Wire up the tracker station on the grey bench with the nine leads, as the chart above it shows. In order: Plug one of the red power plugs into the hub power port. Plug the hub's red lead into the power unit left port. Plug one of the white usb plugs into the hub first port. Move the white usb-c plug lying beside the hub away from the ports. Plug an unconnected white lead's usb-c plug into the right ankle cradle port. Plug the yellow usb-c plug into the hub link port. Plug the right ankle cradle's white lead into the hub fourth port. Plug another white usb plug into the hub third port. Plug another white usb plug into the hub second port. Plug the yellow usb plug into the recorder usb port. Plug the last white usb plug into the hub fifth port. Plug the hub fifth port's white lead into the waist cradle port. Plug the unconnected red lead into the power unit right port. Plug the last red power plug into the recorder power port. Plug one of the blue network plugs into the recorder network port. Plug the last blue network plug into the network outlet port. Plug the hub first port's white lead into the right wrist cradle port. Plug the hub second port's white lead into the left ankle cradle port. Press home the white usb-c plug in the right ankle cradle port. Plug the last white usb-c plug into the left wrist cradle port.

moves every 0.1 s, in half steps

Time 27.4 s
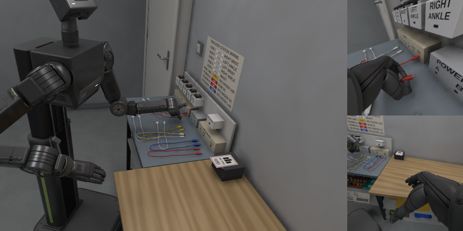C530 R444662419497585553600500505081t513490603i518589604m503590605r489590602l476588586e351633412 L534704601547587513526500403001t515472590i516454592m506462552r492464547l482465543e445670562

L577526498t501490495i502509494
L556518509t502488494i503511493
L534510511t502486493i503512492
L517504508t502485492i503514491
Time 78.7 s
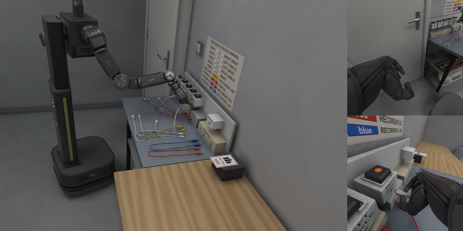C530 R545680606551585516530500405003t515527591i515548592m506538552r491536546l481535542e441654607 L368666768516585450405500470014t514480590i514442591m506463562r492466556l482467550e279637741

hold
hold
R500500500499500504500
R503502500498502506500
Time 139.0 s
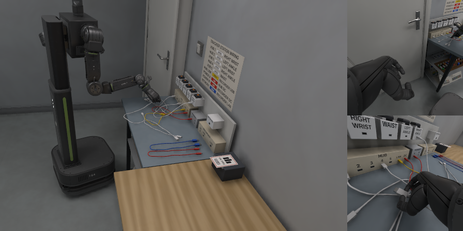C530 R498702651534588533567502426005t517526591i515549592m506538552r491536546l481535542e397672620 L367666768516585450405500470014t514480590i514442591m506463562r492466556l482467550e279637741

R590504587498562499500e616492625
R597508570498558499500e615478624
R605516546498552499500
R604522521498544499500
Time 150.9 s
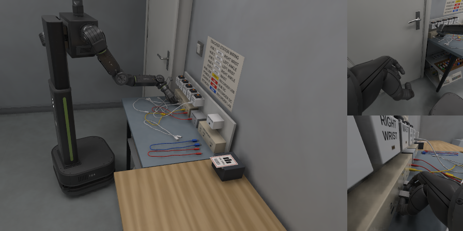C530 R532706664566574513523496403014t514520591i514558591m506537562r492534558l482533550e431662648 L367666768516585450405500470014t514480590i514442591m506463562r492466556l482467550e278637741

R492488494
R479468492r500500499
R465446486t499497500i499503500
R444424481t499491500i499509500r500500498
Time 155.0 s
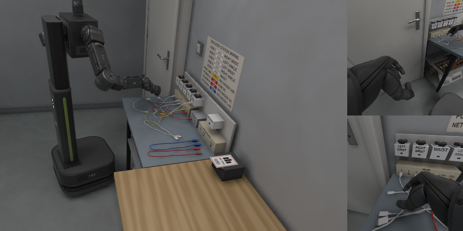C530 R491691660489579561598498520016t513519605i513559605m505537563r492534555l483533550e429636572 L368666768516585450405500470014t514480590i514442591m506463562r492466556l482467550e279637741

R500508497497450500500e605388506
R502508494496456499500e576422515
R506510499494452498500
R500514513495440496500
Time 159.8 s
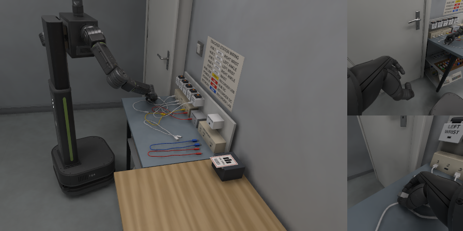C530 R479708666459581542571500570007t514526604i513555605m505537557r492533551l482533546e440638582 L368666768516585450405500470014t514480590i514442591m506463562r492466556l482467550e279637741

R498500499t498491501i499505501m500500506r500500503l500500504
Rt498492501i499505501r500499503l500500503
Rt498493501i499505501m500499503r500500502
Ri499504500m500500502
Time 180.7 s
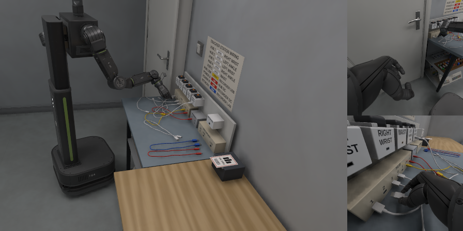C530 R520703669556580521533501406004t511527605i514550606m506538552r492536547l482535543e429666632 L368666768516585450405500470014t514480590i514442591m506463562r492466556l482467550e279637741

R523510512
hold
Rt504517494i501484493
Rt503511497i500489496
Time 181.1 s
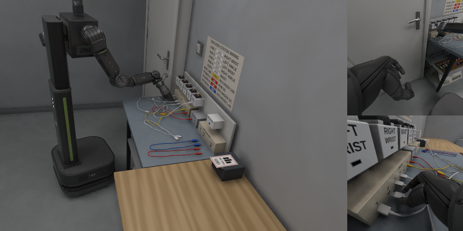C530 R522703670558579518530500405004t512527605i513550606m506538552r492536547l482535543e431664637 L368666768516585450405500470014t514480590i514442591m506463562r492466556l482467550e278637741

hold
Rm500500501
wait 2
R500500497
hold
Rt501512496l500500501
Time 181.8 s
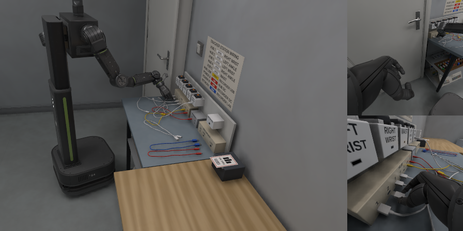C530 R522704670558579518530500405005t513527605i513550606m506538553r492536547l482535543e431664637 L368666768516585450405500470014t514480590i514442591m506463562r492466556l482467550e278637741

hold
hold
hold
hold
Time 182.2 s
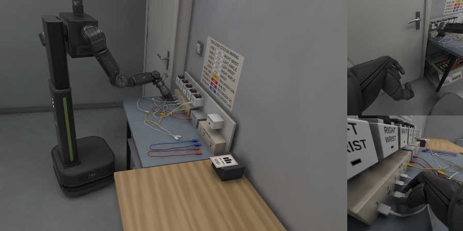C530 R522704670558579518530500405005t512527605i513550606m506538553r492536547l482535543e431664637 L368666768516585450405500470014t514480590i514442591m506463562r492466556l482467550e278637741

Rt500512497
hold
R500500500498506503500
R503498502497512508500e506492542
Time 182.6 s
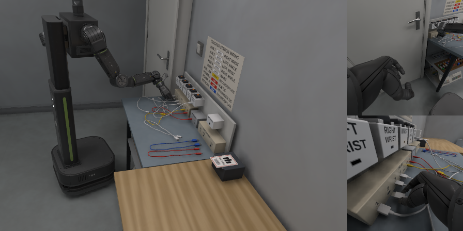C530 R522704670558580518530500404005t511527605i513550606m506538553r492536547l482535543e432664637 L368666768516585450405500470014t514480590i514442591m506463562r492466556l482467550e278637741

R506500505496514509500
R508500506
R509500504
R509500502
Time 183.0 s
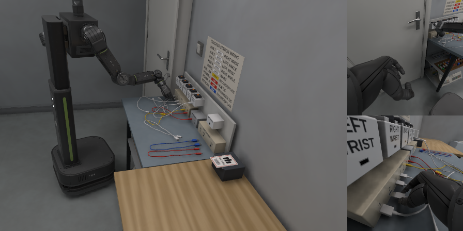C530 R523704671556582513524499403005t510527605i513550606m506538553r492536547l482535543e433662643 L368666768516585450405500470014t514480590i514442591m506463562r492466556l482467550e279637741

R509498502
R509498502
R509498502
hold
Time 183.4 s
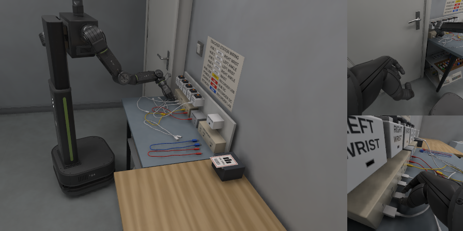C530 R525704672556582512524499403004t510527605i513550606m506538553r492536547l482535543e434661645 L368666768516585450405500470014t514480590i514442591m506463562r492466556l482467550e278637741

hold
Rt504513496i502486495
Rt505515495i503484494
Rt505517495i503482494l500500499
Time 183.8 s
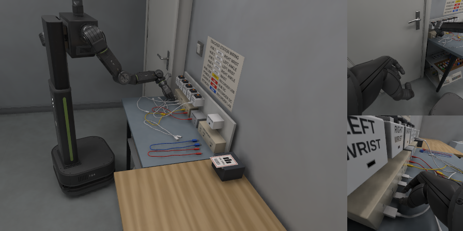C530 R525704672555582512524499403004t509528605i513551606m506538553r492536547l482535543e435661645 L367666768516585450405500470014t514480590i514442591m506463562r492466556l482467550e279637741

Rt505519493i504480492m500500499
R498500499t505521493i504478491
R495500496
R492500497
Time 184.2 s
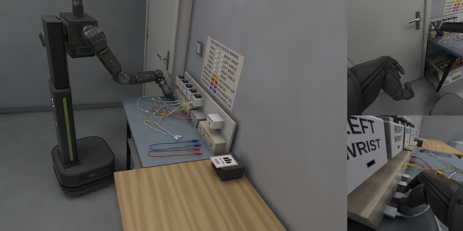C530 R525704672556582512524499403003t509528605i513550606m506538552r492536547l481535543e434661645 L368666768516585450405500470014t514480590i514442591m506463562r492466556l482467550e279637741

R491500496
R489498494t505515495i503484494
R489498494t504511497i502488496
hold
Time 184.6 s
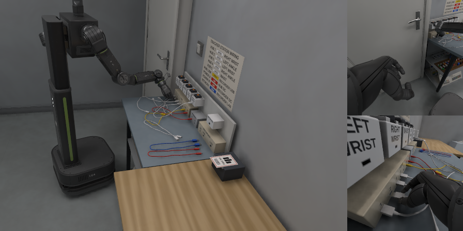C530 R523704671556582513524499403004t511527605i514550606m506538552r492536547l481535543e433662644 L368666768516585450405500470014t514480590i514442591m506463562r492466556l482467550e278637741

Rm500500501
Rl501500501
hold
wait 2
R502496501501510498500e494496531
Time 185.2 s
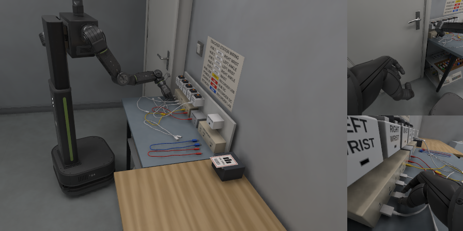C530 R523704671556582513524499403004t511527605i514550606m506538553r492536547l482535543e433662644 L368666768516585450405500470014t514480590i514442591m506463562r492466556l482467550e278637741

R503494502501516498500e496490552
R505494504500516500500
R505496504t502514496i502486496
R508498503t502512496i501488496
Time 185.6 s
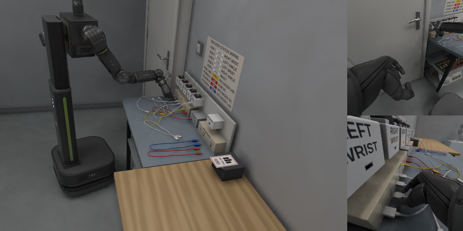C530 R524703671557582509517499402004t511527605i514550606m506538553r492536547l482535543e432661650 L368666768516585450405500470014t514480590i514442591m506463562r492466556l482467550e279637741

R509498502
R507500500500502500500
Ri502488496
Rt504513496i503486495
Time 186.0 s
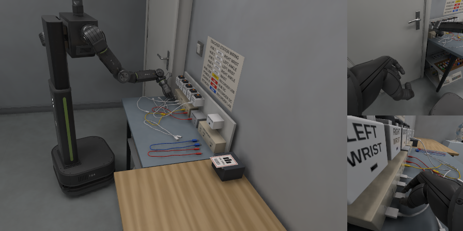C530 R525703672557582508516499401004t509528604i513551606m506538553r492536547l482535543e434660651 L367666768516585450405500470014t514480590i514442591m506463562r492466556l482467550e279637741

Rt505514496i503483494
Rt505516495i503482493
Rt505517494i502480492m500500499l500500499
Rt506522492i504476490
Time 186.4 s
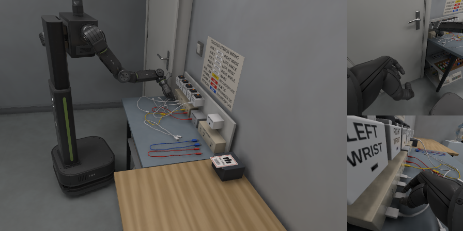C530 R525703672556582508515499401003t509528604i513551606m506538553r492536547l482535543e434660651 L367666768516585450405500470014t514480590i514442591m506463562r492466556l482467550e279637741

R500498497t507525490i506473488
R498498496
R498498496
Rt507525489
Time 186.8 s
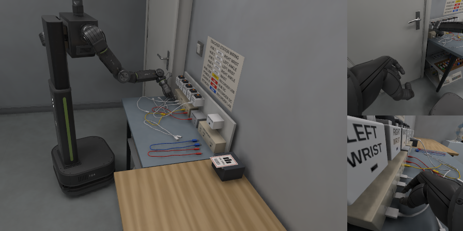C530 R525703672557582508516499401003t509528604i513550606m506538552r492536547l482535542e433660651 L368666768516585450405500470014t514480590i514442591m506463562r492466556l482467550e279637741

R501498498500502500500t506519493i504480492
R503498500500504500500t506513496i503486495
R504498501500506500500
R507500500500508500500t506515496i503484495
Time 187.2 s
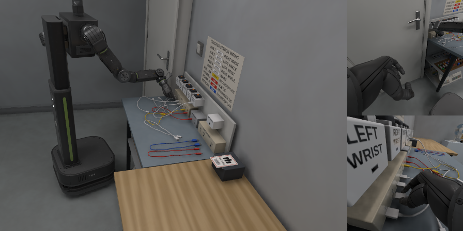C530 R525703672557582507514498401004t509528604i514551607m506538552r492536547l482535542e434659652 L367666768516585450405500470014t514480590i514442591m506463562r492466556l482467550e279637741

R510500503501510498500t506517495i502481493
R511502506501510498500t506519493i502478491e515482526
R509502504501508498500t508520492i504476489
R508502503t510522492i505473488
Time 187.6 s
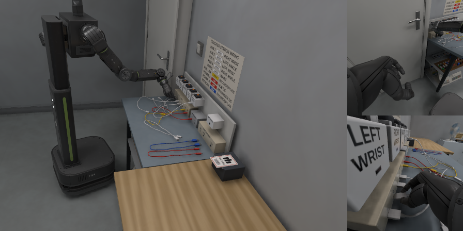C530 R526703672557582504509498400001t507531603i515552607m506538552r492536547l482535542e436657654 L367666768516585450405500470014t514480590i514442591m506463562r492466556l482467550e279637741

Rt511522491i504471486
Ri505472487
hold
hold
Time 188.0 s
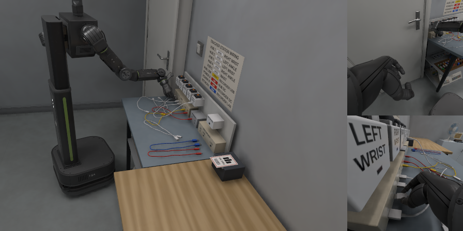C530 R526703672557582503508498400002t506530604i513552607m506538552r492536547l482535542e436657655 L367666768516585450405500470014t514480590i514442591m506463562r492466556l482467550e279637741

R506500505502502501500
R508502506t513523490
R510502507500504500500
R510502507501506498500
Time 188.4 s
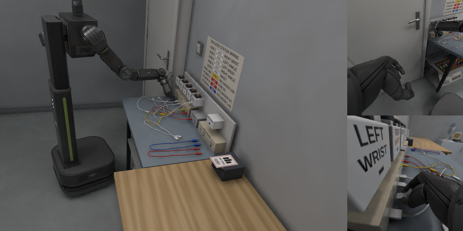C530 R526703672557582503507499400001t507531603i513552607m506538552r492536547l482535542e437656656 L367666768516585450405500470014t514480590i514442591m506463562r492466556l482467550e279637741

hold
Rt514521491
R509502504
hold
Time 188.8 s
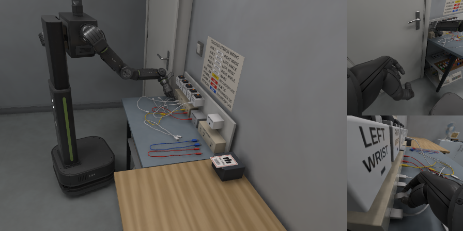C530 R526703673557582501504499400001t506532603i513553607m506538552r492536547l482535542e438655657 L367666768516585450405500470014t514480590i514442591m506463562r492466556l482467550e279637741

hold
hold
R511506506503502500500
R511506508505504496500t516529485i509461477
R513506510505506494500t516531482i510459474
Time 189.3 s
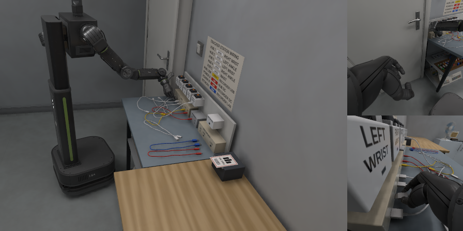C530 R527703673557582502503500400001t508532603i513553607m506538552r492536547l482535542e438655657 L367666768516585450405500470014t514480590i514442591m506463562r492466556l482467550e279637741

R512506507504506491500t515532482i510459474
R515504506i510460476
R516504505502504494500
R516504505
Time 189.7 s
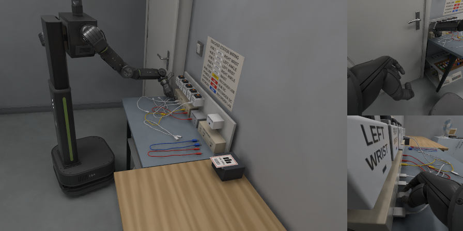C530 R527703674560580501501501400000t508534603i512555607m506538552r492536547l482535542e439653658 L367666768516585450405500470014t514480590i514442591m506463562r492466556l482467550e278637741

Rt515529483
hold
R512502501
hold
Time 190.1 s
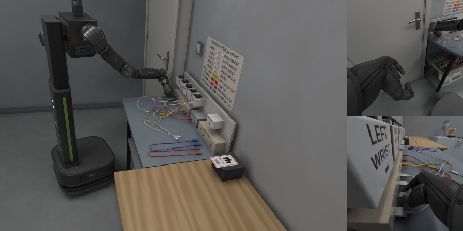C530 R527703674561579500499501400000t508534602i512555607m506538552r492536547l482535542e440653659 L367666768516585450405500470014t514480590i514442591m506463562r492466556l482467550e279637741

hold
R511502496514496501500t516531482i513454470
R512500491526496502500t516531481i513453468
R513500490528496503500
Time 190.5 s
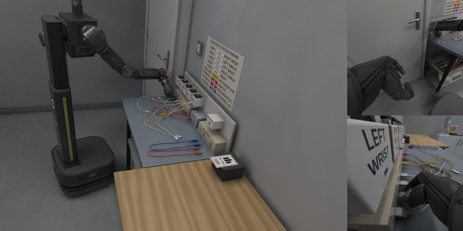C530 R527703674560580505500506400000t508534602i512555607m506538552r492536547l482535542e438654657 L367666768516585450405500470014t514480590i514442591m506463562r492466556l482467550e279637741

R516500492i513454469
R514504498500498497500
R513504502480500493500
R512504504470500490500
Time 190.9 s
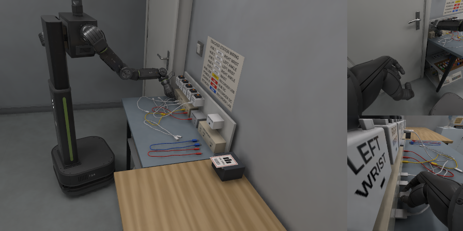C530 R528703673560580508501509400000t509534603i512555606m506538552r492536547l482535542e438655656 L367666768516585450405500470014t514480590i514442591m506463562r492466556l482467550e278637741

R512504504468500489500
R510504503477498490500
R510502500
hold
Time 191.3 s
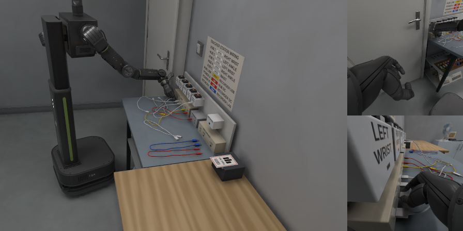C530 R528703674563577498502496400000t509534603i512555606m506538552r492536547l482535542e440653659 L367666768516585450405500470014t514480590i514442591m506463562r492466556l482467550e279637741

R510500497498500499500
hold
hold
hold
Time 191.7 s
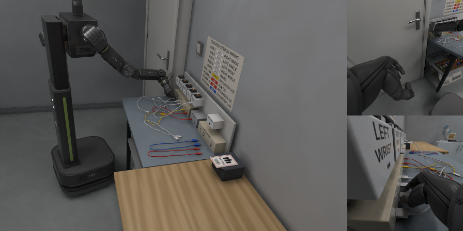C530 R528703674564577497502495400000t509534603i512555606m506538552r492536547l482535542e440653659 L367666768516585450405500470014t514480590i514442591m506463562r492466556l482467550e279637741

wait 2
R510504497520492507500
R509504494538486513500t515531482i513453469
R510504493539486514500
R514502495
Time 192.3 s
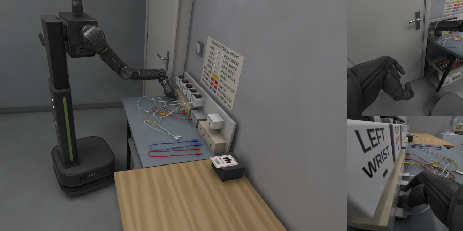C530 R528703674559580510506508400000t510534603i512555606m506538552r492536547l482535542e437656656 L367666768516585450405500470014t514480590i514442591m506463562r492466556l482467550e279637741

R514502501503496500500
R514504505482498494500
R506504509472498491500t499523483i508465476
R507504510470498490500
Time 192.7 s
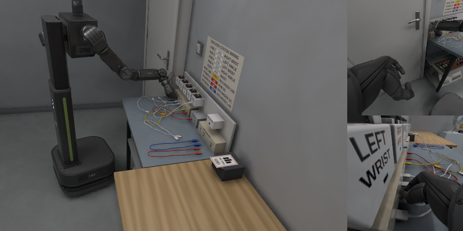C530 R529703673560580508507505400000t520544600i514545604m506538552r492536547l482535542e438656656 L367666768516585450405500470014t514480590i514442591m506463562r492466556l482467550e279637741

R506502509478498493500t493493505i499504501m499499510r500497509l501498508
R505504506
Rt496504498i502486494m500500506r500499505l500499505
R504504501498500499500t502519487i507468483m500501499r500501499l500500499
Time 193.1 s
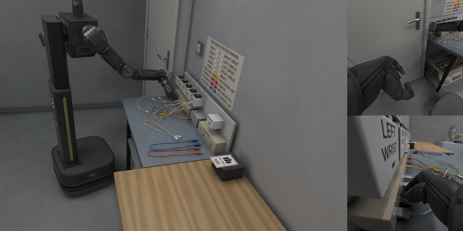C530 R530704674562578501508495400000t514542602i513550606m505536561r492534555l482533550e439654658 L367666768516585450405500470014t514480590i514442591m506463562r492466556l482467550e279637741

Rt505529478i510461473m500500497r500500497
Ri509463474r500500498l501500498
Rt499491503i500500501m500499500
Rt499493504i500496500m500500504r500500503l500500503
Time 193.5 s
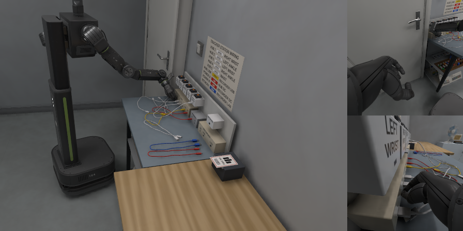C530 R530704675562578500508494400000t513542601i513548606m505536559r492534552l483533547e439653658 L367666768516585450405500470014t514480590i514442591m506463562r492466556l482467550e278637741

R500498497i501495499
R495498496t501507497i503484494m500500501r500500502l500500501
R489496494500498500500t502513494i504479491m500500499r500500499
R478490489502490501500t502505497i502488495r500500499
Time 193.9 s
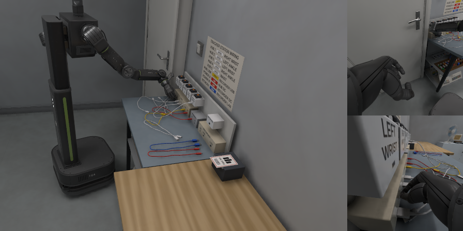C530 R529703674563578501508494400000t512539603i514546606m505536561r492534555l482533549e439654658 L368666768516585450405500470014t514480590i514442591m506463562r492466556l482467550e279637741

R469482482502478501500t500490501i499504499m500500501r500500501l500500501
R465480474503458502500t500481501i499513499
R467478470502438504500t500482501i499514500
R473480470504424505500
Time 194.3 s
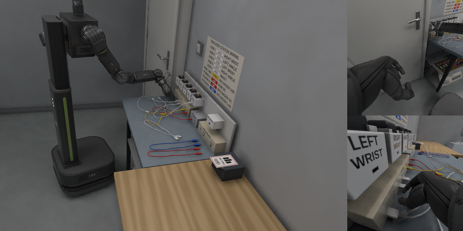C530 R525701672560579512525496403010t513524604i513556605m505536562r492534555l482533550e429663648 L367666768516585450405500470014t514480590i514442591m506463562r492466556l482467550e278637741

R479480472504418505500e454540365
R480478473502416504500e471522356
R481478476502418504500e485506356
R480480480502430504500
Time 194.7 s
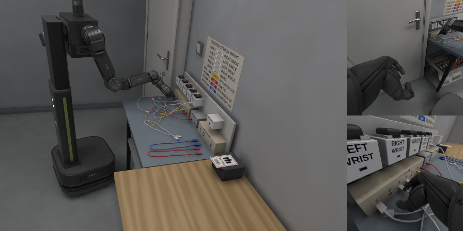C530 R521698669547581536563498422017t513519604i513560605m505536562r492534556l482533550e423668628 L368666768516585450405500470014t514480590i514442591m506463562r492466556l482467550e279637741

R482482484502448504500
R486488489502468501500
hold
hold
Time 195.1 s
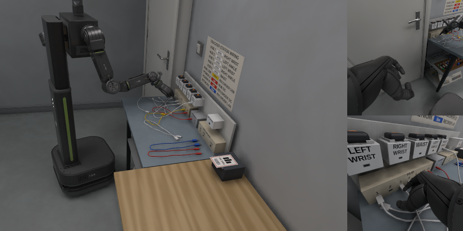C530 R519696667537581546579500438017t513519604i513560605m505536562r492534556l482533550e423667617 L368666768516585450405500470014t514480590i514442591m506463562r492466556l482467550e279637741

R500498497
hold
hold
R501514506500496500500t500503500i500498500
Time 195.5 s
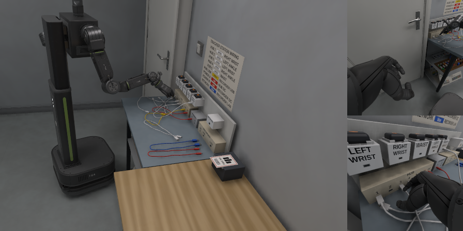C530 R519696667536581547579500439017t513519604i513560605m505536562r492534556l482533550e423667617 L368666768516585450405500470014t514480590i514442591m506463562r492466556l482467550e279637741

R502528511500492500500t500505500i500496500
R502528511
Rt500504500i500496500
Rt500504499i500496499
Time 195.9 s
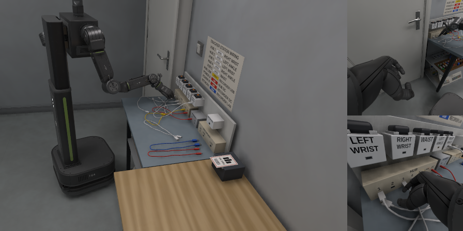C530 R519700669534581548581500442009t513524604i513555605m505536562r492534556l482533550e423667617 L368666768516585450405500470014t514480590i514442591m506463562r492466556l482467550e279637741

R499506502t501516495i502484495m500500498r500500498l500500498
R499518504500498500500t500502499i500497499m500501500r499500500l500499500
R500534507500496500500t501513496i502488496m500500499r500500499l500500499
R501536506t499492503i498508503m500500501r500500501l500500501
